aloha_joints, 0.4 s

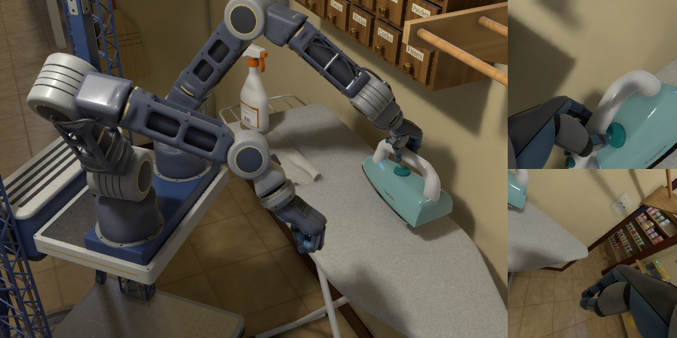R joints 83 32 85 114 126 -33 -149, 675 -240 1099, 0 0 -100, 100 -2 0, 0, tips 11 33 104, 16 41 105, 5 36 60, -8 34 54. L joints 4 29 8 95 -56 42 83, 783 212 1044, -1 9 -100, -71 -70 -6, 18, tips 13 -22 104, 16 -52 105, 4 -53 105, -10 -54 102. Torso joints 538. Camera 889 -1002 1825, -31 76 -57, 93 37 -2
[0.078, 0.511, 0.134, 1.653, -0.979, 0.740, 1.456, 0.23, 0.013, -0.022, 0.104, 0.016, -0.052, 0.105, 0.004, -0.053, 0.105, -0.010, -0.054, 0.102, 1.440, 0.554, 1.479, 1.987, 2.197, -0.569, -2.604, 0.00, 0.011, 0.033, 0.104, 0.016, 0.041, 0.105, 0.005, 0.036, 0.060, -0.008, 0.034, 0.054, 0.538]

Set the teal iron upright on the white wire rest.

[0.108, 0.458, 0.118, 1.727, -0.982, 0.706, 1.458, 0.04, 0.013, -0.052, 0.092, 0.017, -0.032, 0.097, 0.004, -0.043, 0.101, -0.010, -0.050, 0.101, 1.441, 0.554, 1.479, 1.988, 2.196, -0.568, -2.604, 0.00, 0.012, 0.037, 0.104, 0.015, 0.042, 0.105, 0.005, 0.036, 0.061, -0.008, 0.034, 0.054, 0.538]
